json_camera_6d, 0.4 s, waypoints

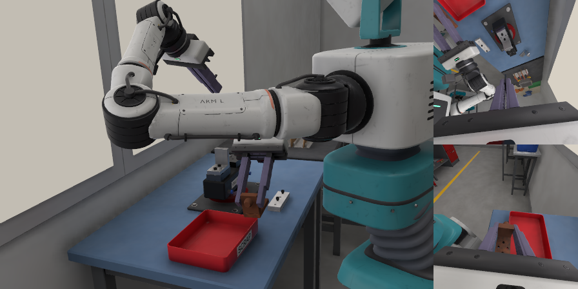R 76 128 917, -22 85 -48, -90 1 43, 40. L -5 -148 1040, 49 46 75, -75 -22 62, 4. Base. Camera 1355, -6 -96 -27
{"right": {"position": [0.076, 0.128, 0.917], "rotation": [-0.369, -0.523, -0.768, -0.904, 0.010, 0.428], "gripper": 0.040}, "left": {"position": [-0.005, -0.148, 1.040], "rotation": [-0.445, 0.864, -0.237, -0.752, -0.216, 0.623], "gripper": 0.004}, "base": [0.000, 0.000, 0.000]}

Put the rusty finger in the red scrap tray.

{"right": {"position": [-0.008, 0.161, 0.916], "rotation": [-0.289, -0.620, -0.730, -0.912, -0.055, 0.407], "gripper": 0.030}, "left": {"position": [-0.005, -0.148, 1.041], "rotation": [-0.440, 0.865, -0.241, -0.757, -0.213, 0.617], "gripper": 0.000}, "base": [0.000, 0.000, 0.000]}
